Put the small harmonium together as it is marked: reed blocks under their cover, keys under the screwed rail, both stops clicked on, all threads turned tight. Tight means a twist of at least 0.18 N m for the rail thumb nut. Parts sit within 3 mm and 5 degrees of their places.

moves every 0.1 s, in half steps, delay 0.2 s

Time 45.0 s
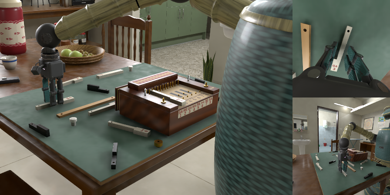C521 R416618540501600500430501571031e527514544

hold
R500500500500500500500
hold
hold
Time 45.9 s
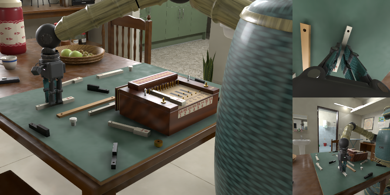C521 R416618541501600500430501572012e526515544

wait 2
R500486500
R500468500
R500440500500506500500
R504416498500512500500
R518394495500522500500
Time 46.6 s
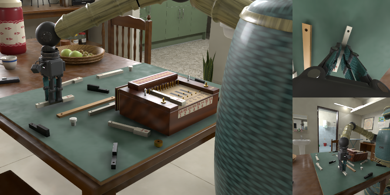C521 R416617541501600500430501572012e527513544

R539390492500532500500e547416494
R572408484500540500500
R602438478500544500500
R621468475498546499500
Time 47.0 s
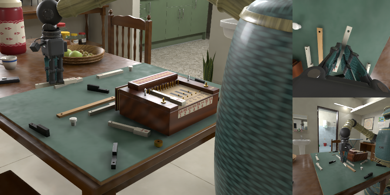C521 R420595540500600500442500582012e534500543

R627484472498548499500e596420507
R628492471498550499500e594424498
R628490471499548497500e593428493
R630490472499548497500e593432488
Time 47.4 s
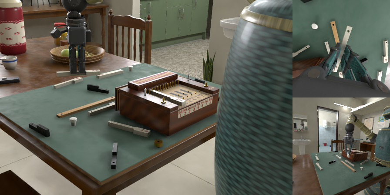C521 R444586534499600500473500596012e554481545

R630490472498548499500e593434481
R630492472498548499500
R628492471499548497500
R628492471499548497500
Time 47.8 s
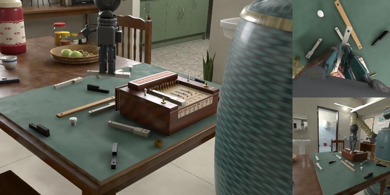C521 R471584528499600501508500600012e574465543

R628490471499548497500e593446460
R628494471499546497500e591448454
R623500472499544497500e586456455
R603518476499536497500e560468465
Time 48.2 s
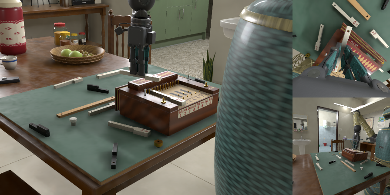C521 R498582522500600501542499591012e595453536

R577536483499526497500e528480475
R543540492499516497500e499490487
R517532496498508499500
R503516499500502500500
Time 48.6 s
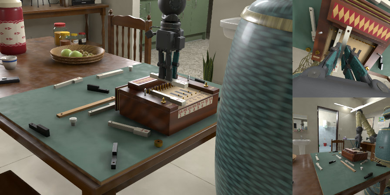C521 R520585517500600500564499576012e608446528

hold
hold
hold
hold
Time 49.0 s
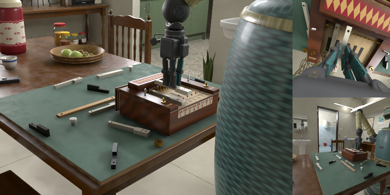C521 R522590517501600500567499574012e606446528

R499502497
R499504494
R499506494
R499506494498500499500
R500506496
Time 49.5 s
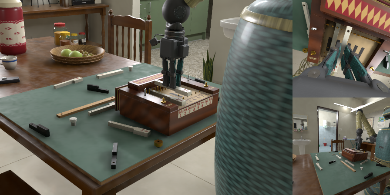C521 R522590516501600500567499574012e605446527

R501504498
R500504500
R500504500
R500506500
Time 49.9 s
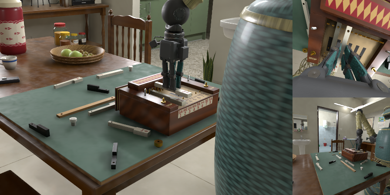C521 R522591515501600499567499574012e604446528

R500508500
R498508499
R498508499
R498508499500502500500
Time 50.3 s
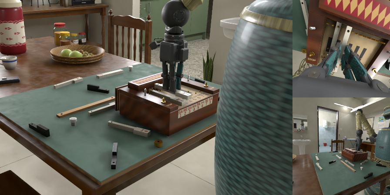C521 R522593515501600499567499574012e603447528

R499508497500504500500
R499508497
R500506500
R500504500
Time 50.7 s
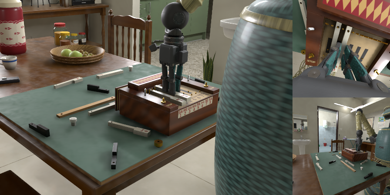C521 R522595515501600499568499573012e601447528

R500502500500500500510
R498500499500500500505
hold
hold
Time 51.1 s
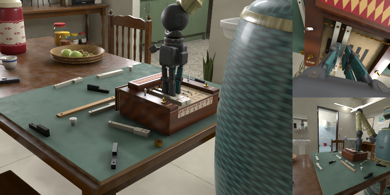C521 R522596515502600499568499573015e600447528

hold
hold
R500486500
R499472502500502500500
R493458522500510500500
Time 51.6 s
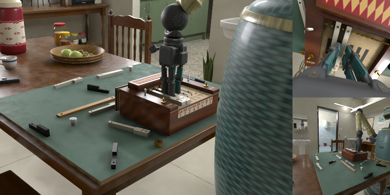C521 R522595515502600499568499573017e600447528

R484454547500522500517
R471468579500542500500
R462488604500558500500e477500499
R457500615502566501500e468510513
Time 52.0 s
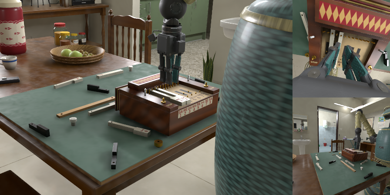C521 R520588520501600499574500567017e606446528

R456500617502570501500e475524531
R459498619502572501500e469526530
R459500619502572501500e473532535
R457506615502570501500e462532533
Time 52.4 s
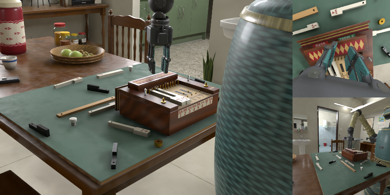C521 R511586547501600499598500519034e602450532

R459520612502572501500e455538537
R464552596504572500500e445544538
R472582570503570502500e433546531
R484592540502562501500e442544527
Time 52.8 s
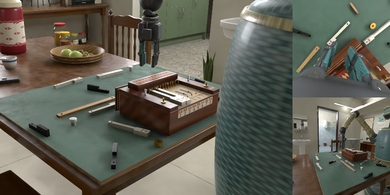C521 R503588569500600498596499473034e594457540

R494582513502550501500e455534521
R500560500502532501500e466520509
R499536497502514501500e477510502
R499516497502504501500e490504501
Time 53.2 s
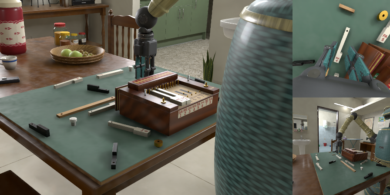C521 R499607579500600499573499431034e583467547

Re497502501
hold
hold
hold
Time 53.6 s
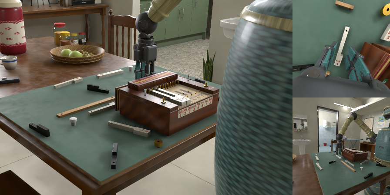C521 R499610579500600500570500428034e580468547

hold
R500510500498500499496
R499520502
R499530502499500497500
R497532501
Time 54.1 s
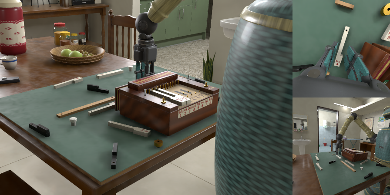C521 R499612579500600499570499429030e580469548

R498526499
R500516500
hold
hold
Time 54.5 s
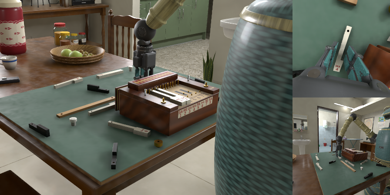C521 R499618579501600499570498429030e576472549

R498498499500500500477
hold
R500500500
hold
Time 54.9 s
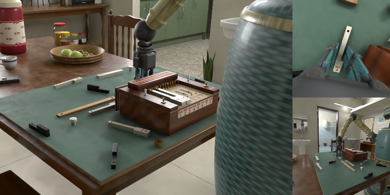C521 R499618579501600499570499429016e576472550

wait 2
R501486498500500500504
R501468498500498500500
R500438500500488500500
R499412497500476500500
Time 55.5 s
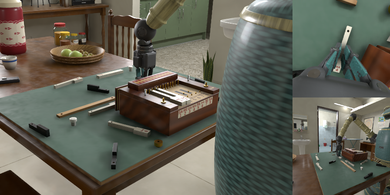C521 R499616579501600499570499429011e576472549

R504390491500458500500
R509380479500442500500
R522398447498434499500
R535426416499430497500e578470481
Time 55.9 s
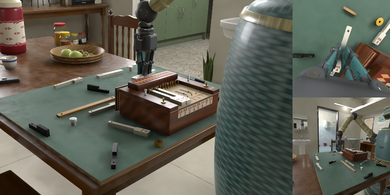C521 R500596578501600500585499447011e587466547

R545462393501428498500e571474482
R549486379498428499500e563486491
R551502376497428498500e559494497
R551506376497428498500e552500500
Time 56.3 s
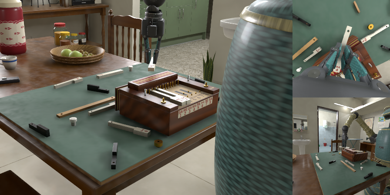C521 R506583562501600501600500490011e605459544

R552504374498428499500e547502501
R551506376498430499500
R545516393498438499500
R535528416497448498500
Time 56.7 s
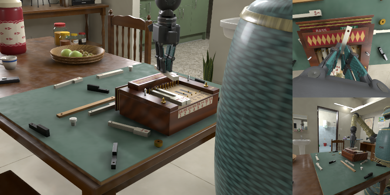C521 R518583533500600501588499548011e616458543

R521532449497468498500
R508530477498484499500
R503518492
hold
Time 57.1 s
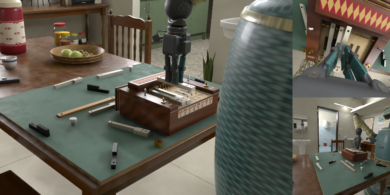C521 R525588519501600500568499573011e618459544

R501500498
hold
hold
hold
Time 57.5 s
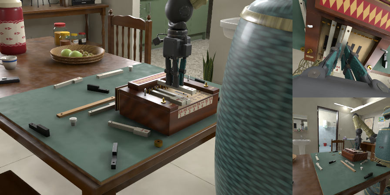C521 R525590518501600500567499574011e617460545

R498500499
R497504501
R499506502
R500506500
R500506500
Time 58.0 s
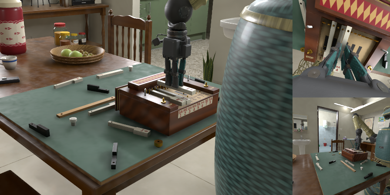C521 R525590518501600500567499574011e616460545

R500506500
R500506500
R500506500
R498506499
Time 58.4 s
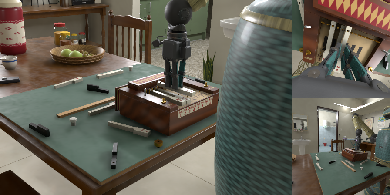C521 R525592518501600500567499574011e615460545

R498508499
R499508497500502500500
R499508497
R498508499500502500500
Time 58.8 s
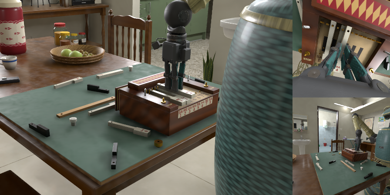C521 R524593518501600500567499574011e614460546

R498508499
R500508500
hold
R501500498500500500510
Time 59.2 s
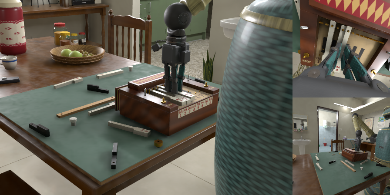C521 R524595518501600500568499573011e612460546

R501498498500500500505
hold
R498500499
hold
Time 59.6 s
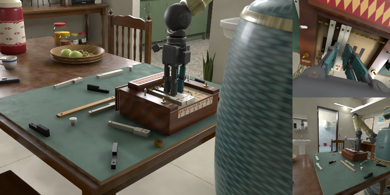C521 R525595518501600500568499573016e612461546

hold
R500500500
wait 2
R500486500
R496470500
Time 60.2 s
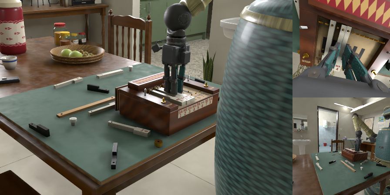C521 R524596518501600500568499573017e612461546

R476458504500494500500
R453456510500484500517
R433472516500462500500
R422490519500440500500
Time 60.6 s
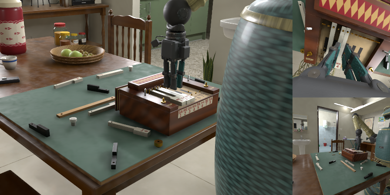C521 R522590518501600500567499574017e614460545

R416502520500426500500
R414502519500420500500
R414502519502420501500
R414500519501420503500
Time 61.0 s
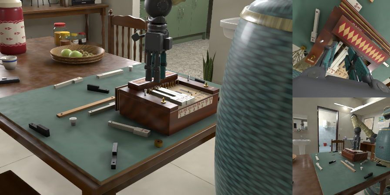C521 R509586522501600500540500592034e605467551

R413502520499418502500
R415502521500418500500
R416502520502424501500
R417502518501432503500
